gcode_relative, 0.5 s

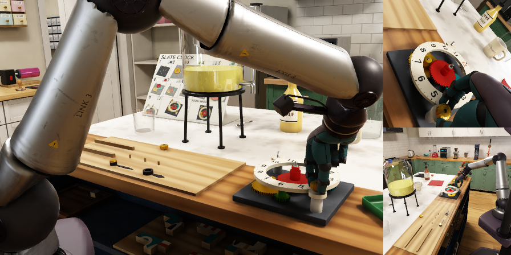R 580 33 73, -1 0 -100, 32 95 0, 19, tips 14 29 124, 24 63 125, 6 62 125, -10 41 57, -22 41 52. Base. Camera 187 -543 359, 24 94 -25, 97 -26 -3

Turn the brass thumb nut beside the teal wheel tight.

G91 G1 X0.0 Y-1.0 Z-0.5 A-0.3 B-0.2 C-46.5 S3.8
M100 (thumb) 1.1 0.4 -0.5
M100 (ring) -0.3 1.2 -0.6
M100 (little) -0.3 0.9 -0.6
